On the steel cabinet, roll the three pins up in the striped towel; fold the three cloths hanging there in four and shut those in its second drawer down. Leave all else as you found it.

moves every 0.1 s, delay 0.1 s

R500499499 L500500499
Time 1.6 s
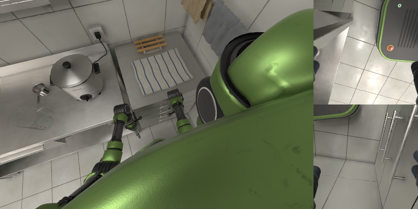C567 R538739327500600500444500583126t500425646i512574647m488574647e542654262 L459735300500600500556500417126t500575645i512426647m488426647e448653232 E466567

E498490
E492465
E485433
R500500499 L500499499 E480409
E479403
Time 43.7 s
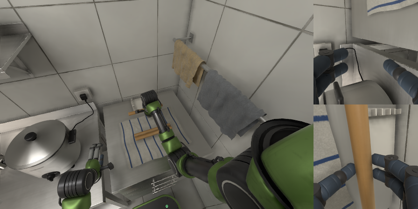C548 R481676394476572565475431568019t500479644i512515646m488515646e529651297 L430658312484546588508589455049t500534645i512467647m488467647e449657195 E480548

Re503478494 L500474499e500474500
Re503476494 L501473500e500473500
Re503475494 L501471500e500472501
Re503474495 L501470499e500472501
Re502474495 L500469499e500472501
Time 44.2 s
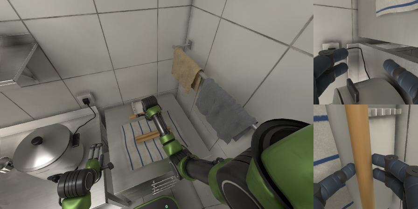C548 R481687394476572565475431568019t500479644i512515646m488515646e530652295 L430658312484546588508589455049t500534645i512467647m488467647e449657195 E480548

Re502474496 L500469499e500472501
Re502473497 L500470499e500472501
Re501473497 L501470499e500472501
Re501473498 L501471499e500472500
Re501473498 L501472499e500472499
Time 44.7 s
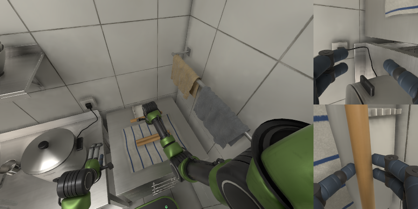C548 R481700394476572565475431568019t500479644i512515646m488515646e531654294 L430657312484546588508589455049t500534645i512467647m488467647e449658195 E480548

R500499498e501472499 L500474499e501471498
Re500474500 L500476499e501474499
Re500477500 L500479499e501477499
R501498499e500481501 L501481499e500481500
R501498499e500484501 L501483499e500484500
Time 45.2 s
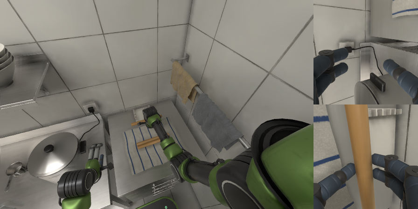C548 R481709394476572565475431568019t500479644i512515646m488515646e531654293 L430658312484546587508589455049t500534645i512467647m488467647e449657195 E480548

Re500487501 L501486499e500487500
L500489499e500490500
L500492499
hold
hold
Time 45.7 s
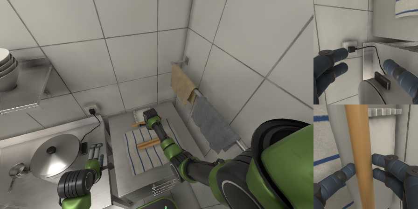C548 R481712394476572565475431568019t500479644i512515646m488515646e531653293 L430658312484546587508589455049t500534645i512467647m488467647e449657195 E480548

hold
L501499499
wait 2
R503498493499500500500
R505498485498500499500
R510498472496500499500
R514498460494500498500
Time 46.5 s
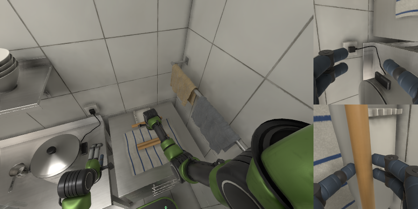C548 R482712391476573564475432569019t500479644i512515646m488515646e532654291 L430658312484546587508589455049t500534645i512467647m488467647e449657195 E480548

R518499451493500498500
R519499446492500497500
R520499444492500497500
R521499443492500497500
R521499443492500497500
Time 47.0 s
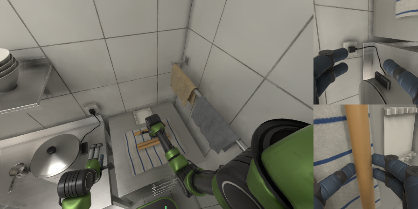C548 R490712370479581556472441576019t500479644i512515646m488515646e539659277 L430658312484546588508589455049t500534645i512467647m488467647e449657195 E480548

R521499443492500497500
R519500447492500497500
R517502452492500497500
R513506464492500497500
R509510475493500497500
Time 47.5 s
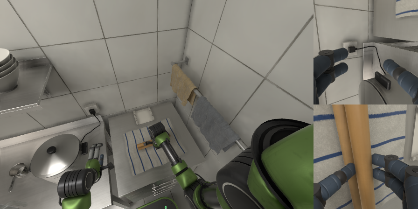C548 R497713351483586547470449581019t500479644i512515646m488515646e546661264 L430658312484546588508589455049t500534645i512467647m488467647e449657195 E480548

R506513485494500498500
R504515490494500498500
R503516494494500498500
R502515495495500498500
R501512496496500499500
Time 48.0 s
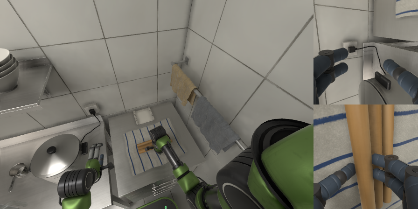C548 R499719345486591539469458585019t500479644i512515646m488515646e546661264 L430658312484546587508589455049t500534645i512467647m488467647e449657195 E480548

R501508497497500499500
R501505498
hold
hold
R500499499
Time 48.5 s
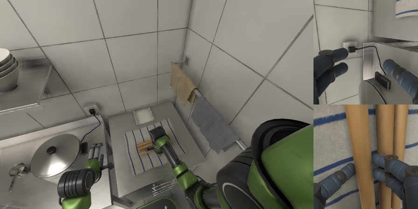C548 R499722344487592537468461586019t500479644i512515646m488515646e546661265 L430658312484546587508589455049t500534645i512467647m488467647e449657195 E480548

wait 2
Rt500504499i500496499m500496499
R500499500t500501500i500499500m500499500
R500499501t500499500i500502500m500502500
R500498501t500497500i500503500m500503500
R500498501t500497500i500504500m500504500
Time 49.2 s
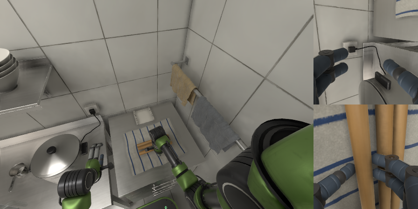C548 R499722345487592537468461586023t500477645i512517647m488517647e545661266 L430658312484546587508589455049t500534645i512467647m488467647e449657195 E480548

Rt500497500i500504500m500504500
R500499500t500499500i500506500m500505500
Rt500501500m500504500
Rt500501501m500503500
Rm500502500
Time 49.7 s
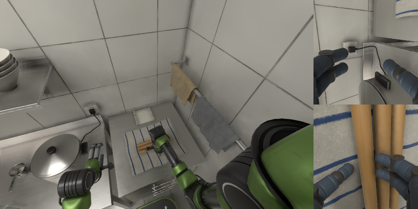C548 R499721345487592537468461586031t500475645i512523647m488523647e545661266 L430658312484546587508589455049t500534645i512467647m488467647e449657195 E480548

hold
hold
R501496499502499501500 L503502499500498500500i500501500m500501500
R501492498503498501500 L505506499499495499500t500496500i500503500m500503500
R502486497505495502500t500499500 L510512500497490499500t500498500i500502500m500502500
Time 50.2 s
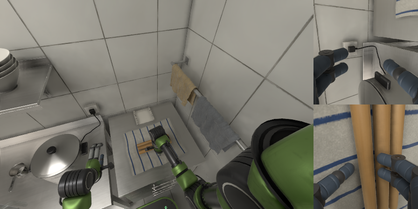C548 R499720345485591538468459585031t500475646i512524647m488524647e546661265 L431659312482546587510589455047t500532645i512469647m488469647e448657195 E480548

R503480496507493503500 L514517500495486498500t500496499i500503499m500503499
R506479495508490502500 L517521500493484496500t500501500i500500499m500500499
R509481495507488500500t500497500i500504500m500504500 L518523499493483493500t500501500i500499500m500499500
R513486496505487497500t500493500i500507500m500507500 L518523499493484490500
R517491497503486494500 L517523498493485487500i500499501m500499501
